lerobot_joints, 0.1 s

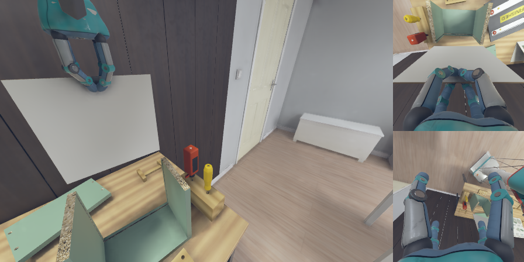R joints 5 147 6 82 -34 104 92, 308 -455 729, 0 0 -100, 0 100 0, 126, tips 0 -73 123, 72 0 123, 0 72 123, -72 0 123. L joints 125 35 -118 91 -53 60 -143, 475 96 455, 8 3 -100, -92 38 -6, 1, tips 0 7 122, 8 0 122, 0 -7 122, -7 0 122. Torso joints 645. Base. Head -15 26. Camera 165 -24 490, 87 -23 -45, -26 -97 0
{"right_j1.pos": 4.9, "right_j2.pos": 146.8, "right_j3.pos": 6.2, "right_j4.pos": 82.4, "right_j5.pos": -33.5, "right_j6.pos": 104.3, "right_j7.pos": 92.3, "right_grip.pos": 100, "right_thumb_x.pos": 0.0, "right_thumb_y.pos": -72.6, "right_thumb_z.pos": 123.2, "right_index_x.pos": 72.4, "right_index_y.pos": 0.0, "right_index_z.pos": 123.3, "right_middle_x.pos": 0.0, "right_middle_y.pos": 72.4, "right_middle_z.pos": 123.3, "right_ring_x.pos": -72.5, "right_ring_y.pos": 0.0, "right_ring_z.pos": 123.2, "left_j1.pos": 124.7, "left_j2.pos": 35.4, "left_j3.pos": -118.5, "left_j4.pos": 91.1, "left_j5.pos": -52.5, "left_j6.pos": 60.2, "left_j7.pos": -142.9, "left_grip.pos": 0, "left_thumb_x.pos": 0.0, "left_thumb_y.pos": 6.6, "left_thumb_z.pos": 121.8, "left_index_x.pos": 7.6, "left_index_y.pos": 0.0, "left_index_z.pos": 121.5, "left_middle_x.pos": 0.0, "left_middle_y.pos": -7.4, "left_middle_z.pos": 122.1, "left_ring_x.pos": -7.2, "left_ring_y.pos": 0.0, "left_ring_z.pos": 122.5, "t1.pos": 645.2, "forward.pos": 0.0, "left.pos": 0.0, "turn_left.pos": 0.0, "pan.pos": -14.9, "tilt.pos": 26.4}

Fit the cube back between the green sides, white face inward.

{"right_j1.pos": 4.9, "right_j2.pos": 146.8, "right_j3.pos": 6.2, "right_j4.pos": 82.4, "right_j5.pos": -33.5, "right_j6.pos": 104.3, "right_j7.pos": 92.3, "right_grip.pos": 100, "right_thumb_x.pos": 0.0, "right_thumb_y.pos": -72.5, "right_thumb_z.pos": 123.2, "right_index_x.pos": 72.3, "right_index_y.pos": 0.0, "right_index_z.pos": 123.3, "right_middle_x.pos": 0.0, "right_middle_y.pos": 72.3, "right_middle_z.pos": 123.3, "right_ring_x.pos": -72.3, "right_ring_y.pos": 0.0, "right_ring_z.pos": 123.3, "left_j1.pos": 124.1, "left_j2.pos": 35.8, "left_j3.pos": -118.2, "left_j4.pos": 91.4, "left_j5.pos": -52.5, "left_j6.pos": 59.4, "left_j7.pos": -143.1, "left_grip.pos": 0, "left_thumb_x.pos": 0.0, "left_thumb_y.pos": -14.3, "left_thumb_z.pos": 106.6, "left_index_x.pos": -26.3, "left_index_y.pos": 3.0, "left_index_z.pos": 84.6, "left_middle_x.pos": 1.0, "left_middle_y.pos": 19.8, "left_middle_z.pos": 101.1, "left_ring_x.pos": 24.8, "left_ring_y.pos": 3.0, "left_ring_z.pos": 94.5, "t1.pos": 645.3, "forward.pos": 0.0, "left.pos": 0.0, "turn_left.pos": 0.0, "pan.pos": -14.9, "tilt.pos": 26.4}
